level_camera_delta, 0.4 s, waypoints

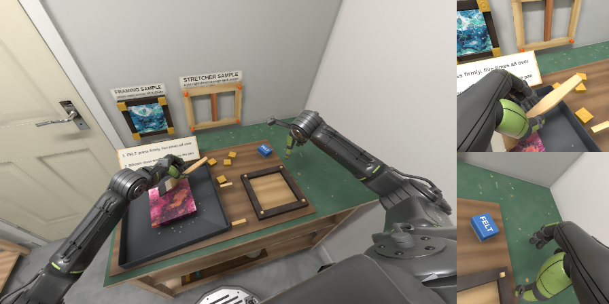R 247 485 504, -1 100 0, 39 0 92, 72, tips 15 3 124, 24 90 126, 6 90 126, -10 40 66, -22 39 59. L -159 500 398, 54 81 24, 25 11 -96, 15, tips 17 -31 124, 21 -63 125, 5 -59 125, -12 -56 121, -27 -84 110. Base. Camera 1428, 0 71 71, 100 0 0

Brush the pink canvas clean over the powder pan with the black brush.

R500500500500500500501t500499500i500501500m501501500r500501500l500500500 L497501497500500499486t499465483i499516494m500512494r501505498l500500500 B500500500
